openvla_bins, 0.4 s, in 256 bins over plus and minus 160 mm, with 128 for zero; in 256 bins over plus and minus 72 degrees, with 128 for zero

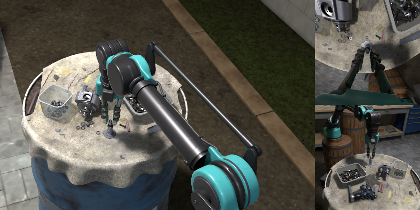R -149 42 1283, -10 72 69, 98 19 -6, 18. Camera 1009, 11 -72 -69

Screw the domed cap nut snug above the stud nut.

128 128 128 128 128 128 15
